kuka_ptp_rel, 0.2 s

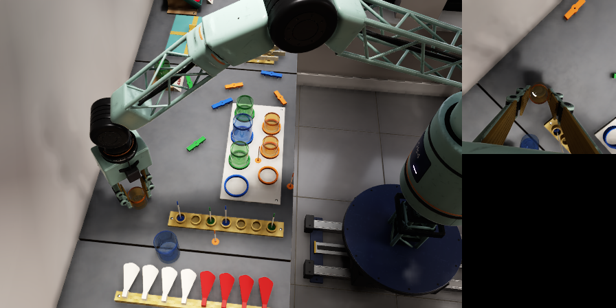R joints -14 60 69 0 50 64, 977 241 869, 0 0 -100, -76 -65 0, 48. Torso joints 159. Base. Camera 650 799 1979, 5 -55 -84, -99 -10 0

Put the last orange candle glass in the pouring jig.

PTP_REL {A1 0.00, A2 -0.21, A3 0.04, A4 0.00, A5 0.16, A6 0.00}
GRIP(43.2)
